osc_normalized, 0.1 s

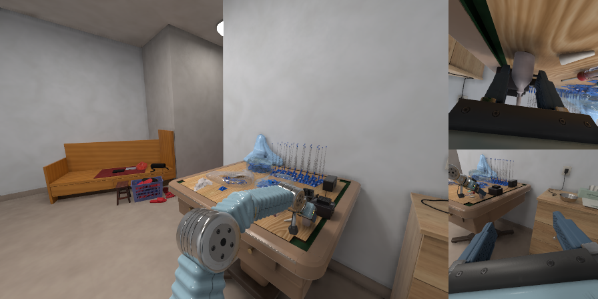R 316 -256 170, 90 44 -7, 44 -86 26, 94. L 700 258 35, 76 -4 -65, 5 100 0, 44. Camera 37 66 420, 69 70 -18, 71 -70 0

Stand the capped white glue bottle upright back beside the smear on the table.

[0.000, 0.000, 0.000, 0.000, 0.000, 0.000, -1.00, -0.011, 0.051, 0.053, -0.007, -0.002, 0.023, 0.10]
